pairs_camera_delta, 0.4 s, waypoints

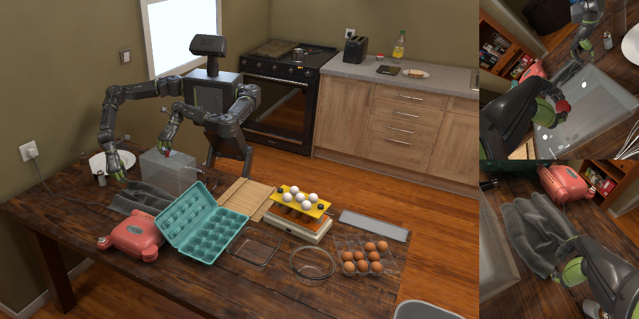R -573 89 1907, 28 70 66, 12 65 -75, 28, tips 15 28 124, 24 71 125, 6 71 125, -10 40 65, -21 39 59. L -367 -45 1898, 0 86 51, 59 -41 69, 24, tips 14 -27 124, 24 -65 125, 6 -66 125, -10 -43 56, -22 -42 51. Base. Camera 1910, 1 -86 -52

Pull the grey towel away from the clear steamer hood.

R: position x=-8 y=-17 z=-11 rotation rx=+0.1 ry=+0.0 rz=-0.1 grip=+8 thumb thumb_x=-1 thumb_y=-7 thumb_z=+1 index index_x=+0 index_y=+1 index_z=+0 middle middle_x=+0 middle_y=+1 middle_z=+1 ring ring_x=+0 ring_y=+0 ring_z=+1 little little_x=+0 little_y=+0 little_z=+1 | L: position x=+0 y=+0 z=+0 grip=-15 thumb thumb_x=+3 thumb_y=-20 thumb_z=-6 index index_x=-2 index_y=+11 index_z=-3 middle middle_x=+0 middle_y=+10 middle_z=-4 ring ring_x=+0 ring_y=+1 ring_z=+0 little little_x=+1 little_y=+0 little_z=+0 | base forward=+0 left=+0 turn_left=+0.0
